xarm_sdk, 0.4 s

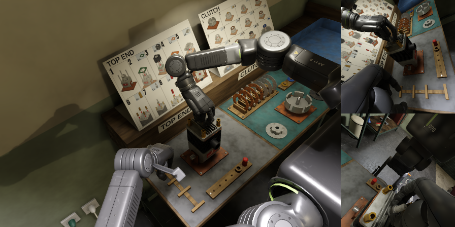R 424 3 1085, 0 0 -100, -100 -9 0, 14, tips 15 32 124, 24 59 125, 6 61 125, -10 40 61, -20 39 55. L 339 238 1092, 0 0 -100, -50 87 0, 13, tips 15 -27 124, 15 -67 125, 7 -44 74, -10 -40 66, -22 -39 59. Base. Camera -42 435 1787, 58 -37 -72, -62 -78 -10
right.set_servo_cartesian([424.4, 2.9, 1085.1, -179.8, -0.2, -85.1])
right.set_gripper_position(120)
right.move_thumb(15.2, 31.5, 123.9)
right.move_index(23.7, 59.2, 125.3)
right.move_middle(6.3, 61.0, 125.0)
right.move_ring(-9.6, 40.5, 60.8)
right.move_little(-20.5, 39.0, 55.1)
left.set_servo_cartesian([338.6, 237.7, 1091.9, -179.9, 0.0, -150.0])
left.set_gripper_position(113)
left.move_thumb(14.6, -27.4, 124.2)
left.move_index(15.1, -66.7, 125.4)
left.move_middle(6.5, -43.7, 74.4)
left.move_ring(-10.3, -40.4, 66.0)
left.move_little(-21.7, -39.5, 59.2)
base.move(0.0, 0.0, 0.0)

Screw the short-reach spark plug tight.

right.set_servo_cartesian([424.0, 2.6, 1085.0, -179.4, -0.1, -136.8])
right.set_gripper_position(0)
right.move_thumb(17.2, 49.7, 117.9)
right.move_index(21.7, 49.5, 122.2)
right.move_middle(5.9, 51.1, 121.1)
right.move_ring(-9.6, 41.5, 57.2)
right.move_little(-20.5, 39.0, 53.1)
left.set_servo_cartesian([338.4, 237.6, 1091.9, -179.9, 0.0, -150.0])
left.set_gripper_position(112)
left.move_thumb(14.6, -27.6, 124.2)
left.move_index(15.3, -66.5, 125.0)
left.move_middle(5.7, -43.9, 74.2)
left.move_ring(-10.3, -40.4, 66.1)
left.move_little(-21.3, -39.5, 58.5)
base.move(0.0, 0.2, 0.0)
